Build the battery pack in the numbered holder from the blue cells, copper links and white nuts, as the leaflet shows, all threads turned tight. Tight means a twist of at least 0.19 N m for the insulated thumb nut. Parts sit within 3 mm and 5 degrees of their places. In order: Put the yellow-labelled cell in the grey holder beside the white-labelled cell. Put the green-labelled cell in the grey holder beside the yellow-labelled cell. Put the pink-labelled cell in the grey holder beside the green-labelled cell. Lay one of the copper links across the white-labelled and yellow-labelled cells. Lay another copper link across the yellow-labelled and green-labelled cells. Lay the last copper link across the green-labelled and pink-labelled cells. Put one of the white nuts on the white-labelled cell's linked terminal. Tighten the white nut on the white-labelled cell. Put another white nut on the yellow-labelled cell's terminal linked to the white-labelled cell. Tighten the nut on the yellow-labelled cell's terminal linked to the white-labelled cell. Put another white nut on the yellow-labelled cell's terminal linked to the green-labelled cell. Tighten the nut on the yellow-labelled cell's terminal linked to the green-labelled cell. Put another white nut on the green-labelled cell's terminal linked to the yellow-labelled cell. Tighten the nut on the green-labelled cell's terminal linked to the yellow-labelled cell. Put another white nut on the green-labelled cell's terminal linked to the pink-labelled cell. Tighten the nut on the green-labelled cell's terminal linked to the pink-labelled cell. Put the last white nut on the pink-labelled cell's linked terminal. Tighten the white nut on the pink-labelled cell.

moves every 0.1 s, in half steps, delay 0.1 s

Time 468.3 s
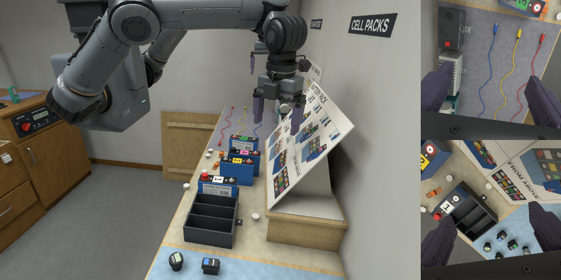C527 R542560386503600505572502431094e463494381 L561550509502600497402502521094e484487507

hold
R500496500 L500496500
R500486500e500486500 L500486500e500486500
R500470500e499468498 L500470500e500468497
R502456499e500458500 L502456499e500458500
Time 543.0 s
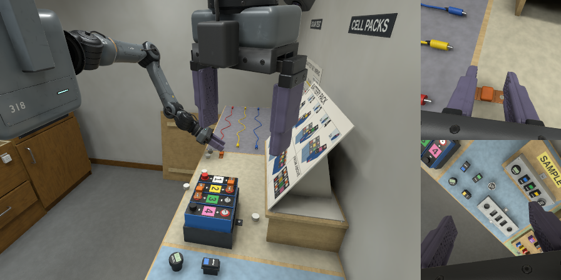C527 R509530312503600505572502431094e431464308 L515631489581557487484500401036e428531532

L500530497
L502534499499500498500
L500528500
L500516500
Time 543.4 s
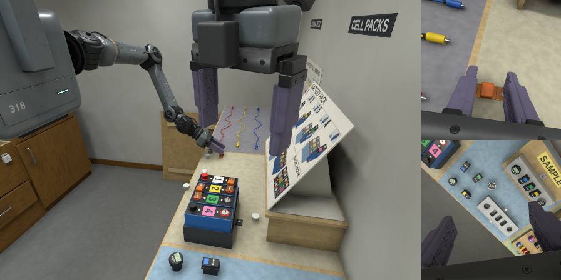C527 R509530312503600505572502431094e431464308 L515636489582556486484500401036e431534530

hold
hold
L500500500500500500477
hold
hold
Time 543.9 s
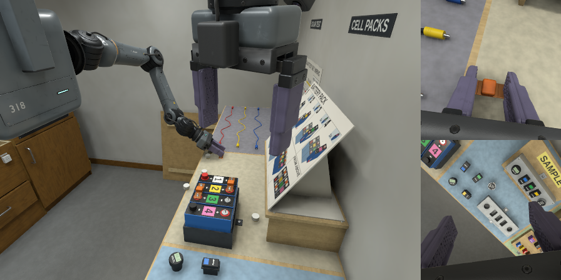C527 R509530312503600505572502431094e431464308 L515638489582556486484500401036e432535530

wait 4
L500500500500500500494
hold
hold
L499472496
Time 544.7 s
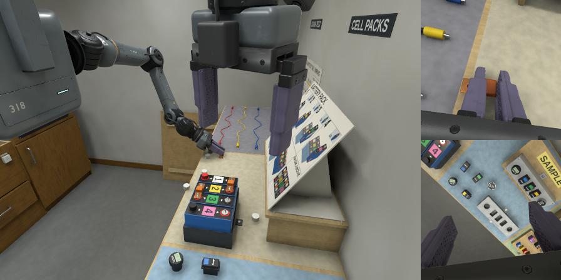C527 R509530312503600505572502431094e431464308 L515638489582556486484500401017e432535530

L498442488
L501422469
L499418442500502500500
L497428420
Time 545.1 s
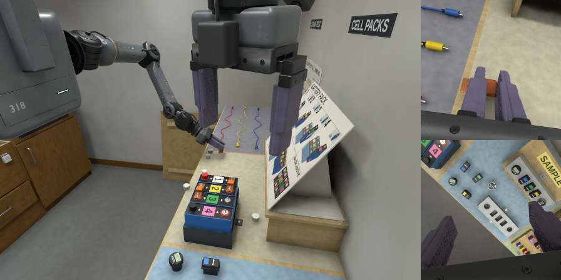C527 R509530312503600506572502431094e431464308 L515628485582556487484500401017e427530533

L497442407
L498454399500502500500e536504484
L497464394e550510476
L498472392e561514467
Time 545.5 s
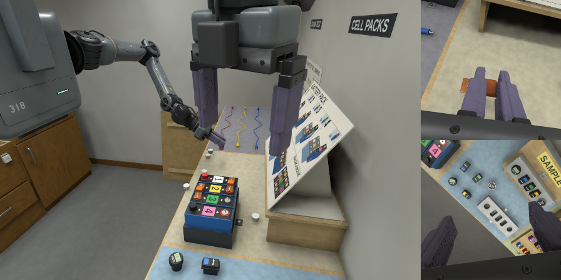C527 R509530312503600505572502431094e431464308 L514614466581556486483500401017e429528532

L495480391500502500500
L497480390
L495482391
L497480390
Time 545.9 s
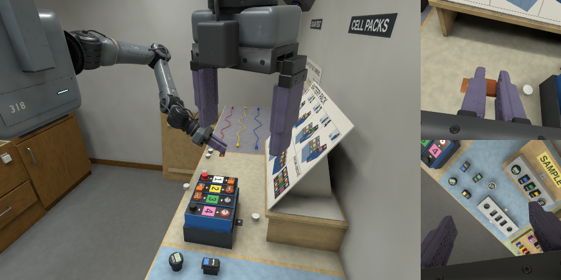C527 R509530312503600505572502431094e431464308 L514609442581556485482500402017e443533523

L497480390500502500500
L497480390
L497480390498502501500
L498482392
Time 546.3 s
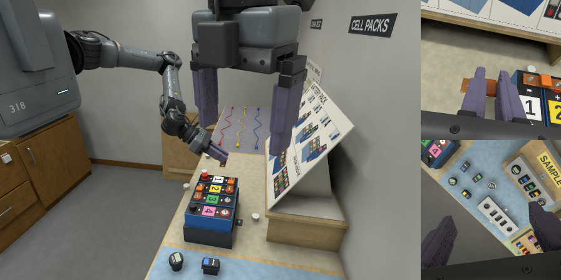C527 R509530312503600505572502431094e431464308 L514604418581556484481500402017e457540509

L498484392500502500500
L497488390
L497492390500502500500
L496502393
